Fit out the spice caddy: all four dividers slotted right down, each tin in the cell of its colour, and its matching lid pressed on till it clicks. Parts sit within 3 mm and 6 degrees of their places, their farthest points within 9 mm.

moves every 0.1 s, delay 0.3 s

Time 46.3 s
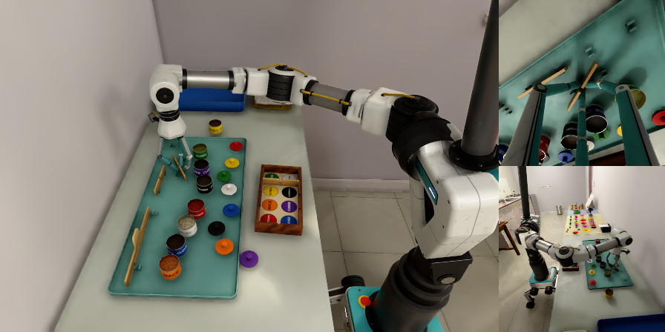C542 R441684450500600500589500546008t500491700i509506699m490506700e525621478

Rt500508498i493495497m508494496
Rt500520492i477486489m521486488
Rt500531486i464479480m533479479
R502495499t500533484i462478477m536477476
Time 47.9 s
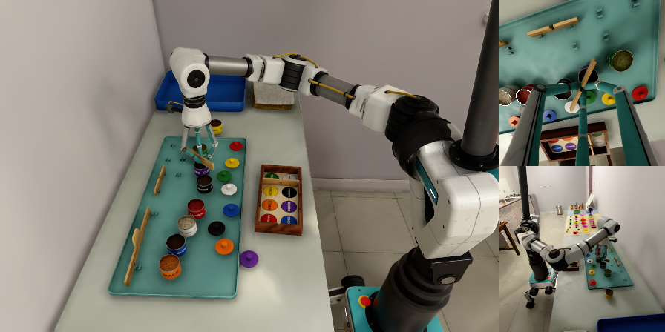C542 R464667440499600501570500571000t500493698i505504698m498505698e535617488

R566499473500475498500
R565499473500475499500
R565499473500475499500
R566500473500476499500
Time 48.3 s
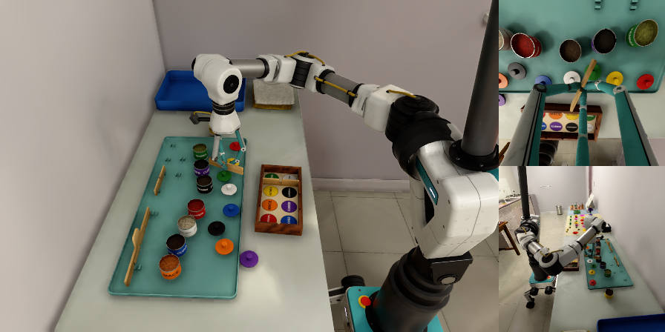C542 R482667433500600501551499586000t500493698i505504698m498505698e542618494

R566501472500477499500
R561503474500482499500
R552507478500488499500
R537511484
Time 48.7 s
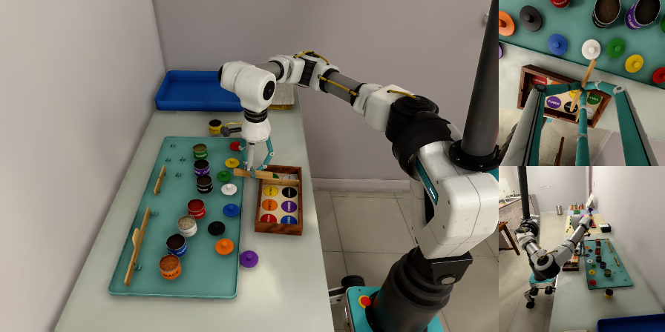C542 R503667425499600502526499597000t500493698i505504698m498505698e546619498

R522514491e505504502
R510512496
R504507498500500499500
hold
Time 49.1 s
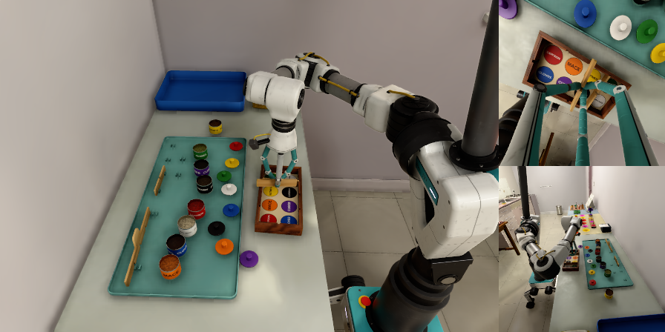C542 R521670418499600502509498600000t500493698i505504698m498505698e547620498

hold
hold
hold
hold
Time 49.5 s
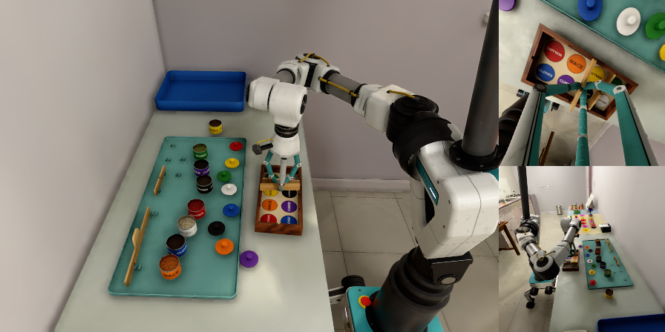C542 R523673417500600502509498600000t500493698i505504698m498505698e547620498

hold
hold
R501498499501506500500
R501497498502511500500
R501497498502511500500
R501498498
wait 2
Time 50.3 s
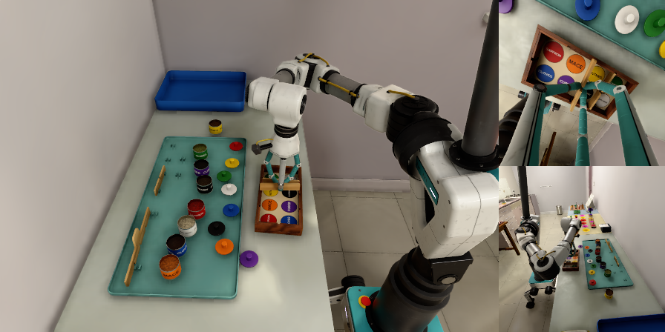C542 R523672418501600502514497599000t500493698i505504698m498505698e547620498

hold
hold
hold
hold
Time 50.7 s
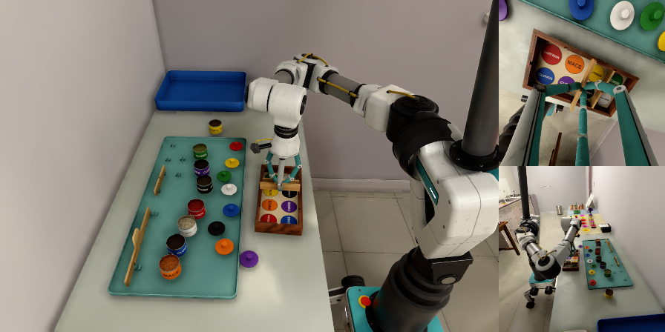C542 R523672417501600504520496598000t500493698i505504698m498505698e546620497

R502502499
R502505500
R502507500
R502507500499500501500
R501506500
hold
R501502499500500500500
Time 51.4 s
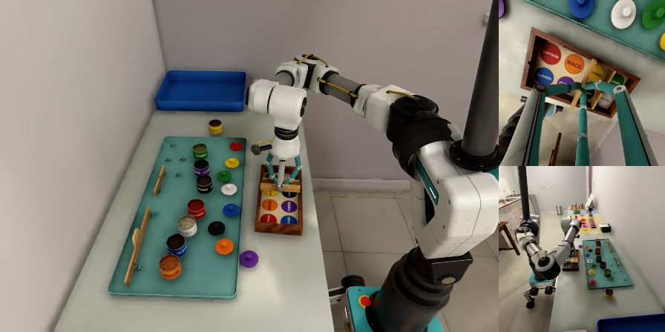C542 R523674418501600504520496598000t500493698i505504698m498505698e546621498

R501500497
hold
R501499497
hold
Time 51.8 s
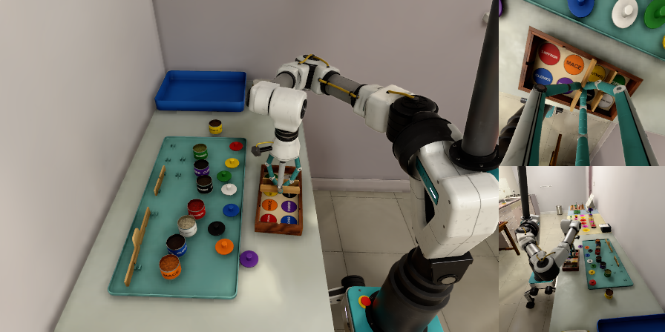C542 R523676418500600503520497598000t500493698i505504698m498505698e548622498

R500499498
hold
R501499499
hold
hold
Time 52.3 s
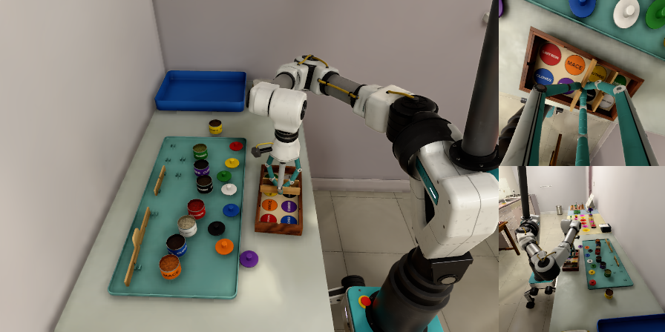C542 R523676417500600503520497598000t500493698i505504698m498505698e547622498

R501500499
hold
R500502500
R500504500
R500506500
R500508499
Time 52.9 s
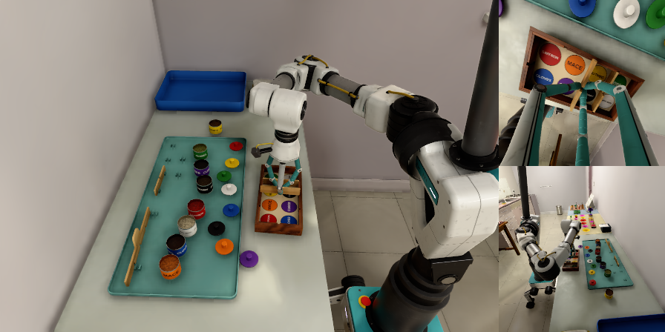C542 R523676417500600503520497598000t500493698i505504698m498505698e547622498

R500499499
hold
Rt500529487
hold
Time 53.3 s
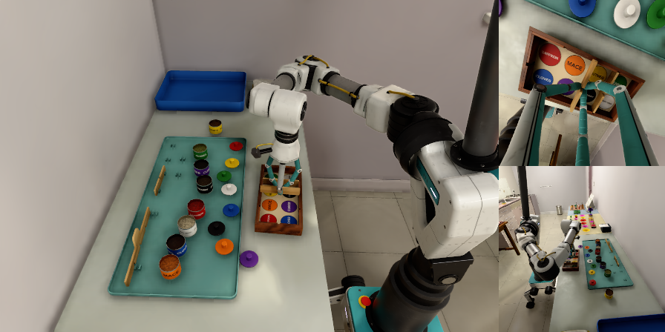C542 R523677417500600503520497598000t500494697i505504698m498505698e547622498

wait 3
R501500500
R501502500
R501504500
R501506500
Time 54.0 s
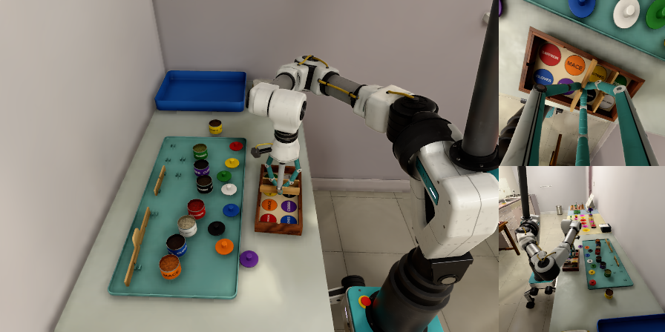C542 R523676417500600503520497598000t500493697i505504698m498505698e547622498

R501508499
R501509499
R500499499
hold
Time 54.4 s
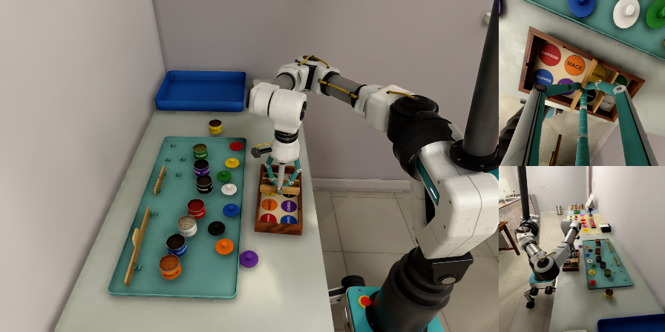C542 R523677417500600503520497598000t500494697i505504698m499505698e547622498

hold
R501498499
hold
hold
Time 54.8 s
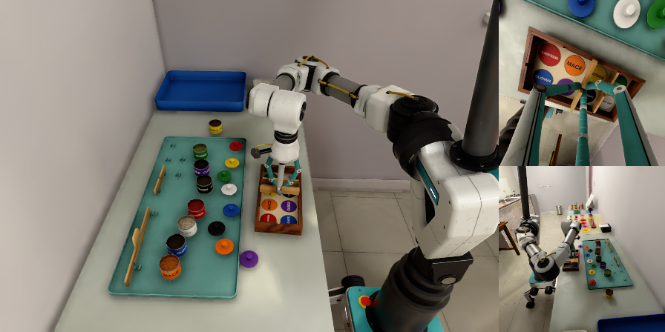C542 R523677417500600503520497598000t500493697i505504698m499505698e547623498

hold
R501499499
R501500500
R501502500
R501504500
R501506499
R501507499
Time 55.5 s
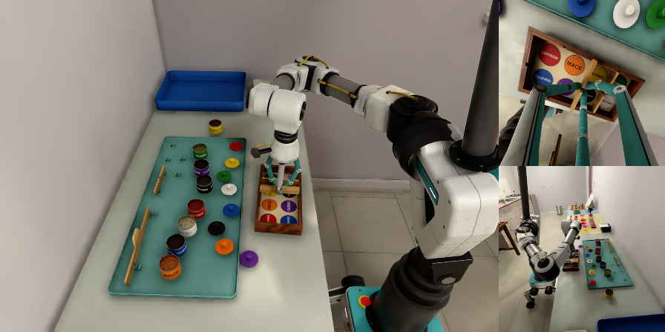C542 R523677417500600503520497598000t500493697i505504698m499505698e547622498

R501508500
R500508500
R500509500
R500509499
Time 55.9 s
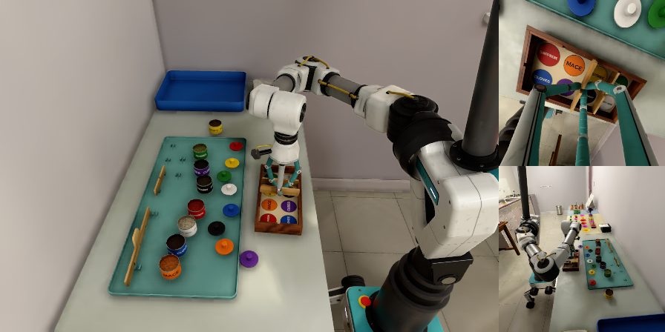C542 R523678418500600503520497598000t500493697i505504698m499505698e548623498

R500509499
R501509500
R501510500
R501512500
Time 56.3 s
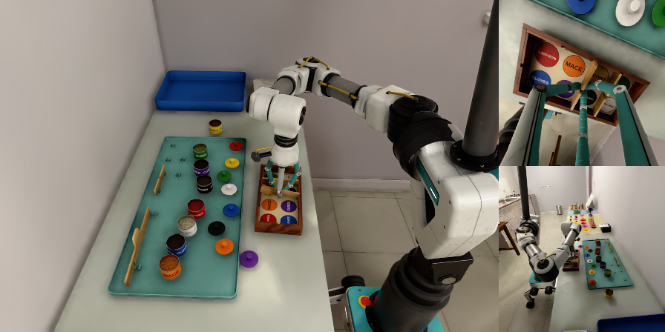C542 R523680418500600503520497598000t500493697i505504698m499505698e548624499

R501513500
R501513500
Rm532479479
Ri462484479
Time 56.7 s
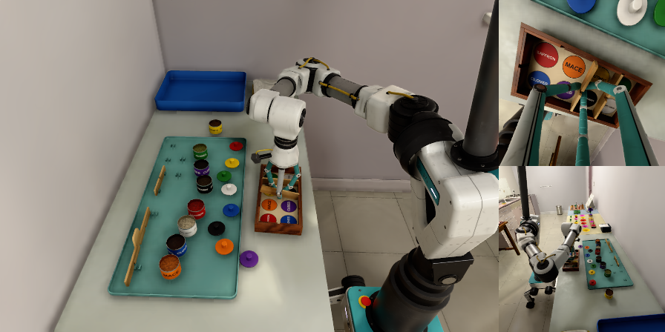C542 R523682418500600503520497598000t500493697i505504698m499505698e549625499

R500506496i462487481m521475483
Rt500507499i482502495m501485498
Rt500505500i485504497m499486499
Rt500503501i487505498m496488501
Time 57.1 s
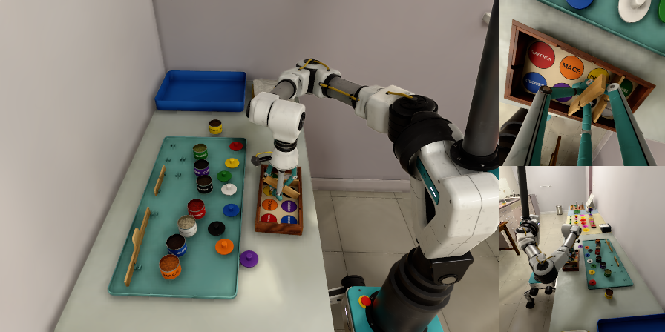C542 R523685418500600503520497598025t500512690i492483688m525499686e549626499

R501500499t500501500i491501497m499495500
R501498499t500491504i502507503m488501505
R501496499t500478507i517515507m473510509
R501494499t500472508i524520509m466514511
